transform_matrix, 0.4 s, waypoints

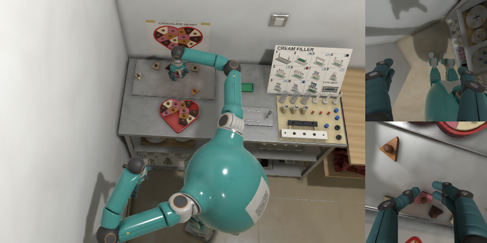R 510 -461 870, -1 -1 -100, 71 71 -1, 25, tips 0 -22 145, 12 20 147, -12 20 146. L 309 208 1023, 0 0 -100, 0 -100 0, 126, tips 0 75 145, 12 -74 147, -12 -74 147. Base. Camera -99 534 2661, 22 -38 -90, -86 -51 0
right matrix: -0.707 0.707 -0.005 0.510 0.708 0.707 -0.006 -0.461 0.000 -0.008 -1.000 0.870; gripper: 0.025; thumb: 0.000 -0.022 0.145; index: 0.012 0.020 0.147; middle: -0.012 0.020 0.146
left matrix: 1.000 0.003 0.000 0.309 0.003 -1.000 -0.004 0.208 0.000 0.004 -1.000 1.023; gripper: 0.126; thumb: 0.000 0.075 0.145; index: 0.012 -0.074 0.147; middle: -0.012 -0.074 0.147
base: 0.000 0.000 0.000

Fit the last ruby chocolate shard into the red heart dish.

right matrix: -0.598 0.802 0.002 0.535 0.801 0.598 -0.014 -0.508 -0.012 -0.007 -1.000 0.862; gripper: 0.026; index: 0.012 0.021 0.146; middle: -0.012 0.021 0.146
